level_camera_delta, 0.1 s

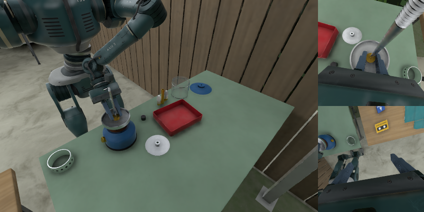R -552 116 229, 0 100 0, -76 0 -65, 110. L -172 427 447, 40 75 -53, -80 1 -60, 25. Base. Camera 570, 0 65 76, 100 0 0

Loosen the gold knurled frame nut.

R500500500 L500500499500453500494 B500500500
